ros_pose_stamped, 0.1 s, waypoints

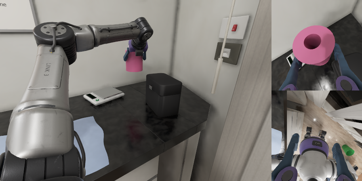R 372 62 346, 0 0 -100, 0 -100 0, 100. L 506 727 262, 29 71 -64, 93 -36 1, 90. Camera 90 78 387, 50 78 -38, 84 -54 0
right_pose: {position: {x: 0.3716, y: 0.0618, z: 0.3459}, orientation: {x: -1.000, y: 0.000, z: 0.000, w: 0.000}}
right_gripper: {position: 0.1000}
left_pose: {position: {x: 0.5058, y: 0.7269, z: 0.2623}, orientation: {x: -0.747, y: -0.514, z: -0.352, w: 0.233}}
left_gripper: {position: 0.0905}

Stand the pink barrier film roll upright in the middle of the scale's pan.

right_pose: {position: {x: 0.3715, y: 0.0616, z: 0.3460}, orientation: {x: -1.000, y: 0.000, z: 0.000, w: 0.000}}
left_pose: {position: {x: 0.4583, y: 0.7759, z: 0.2306}, orientation: {x: -0.705, y: -0.570, z: -0.333, w: 0.259}}
left_gripper: {position: 0.0818}
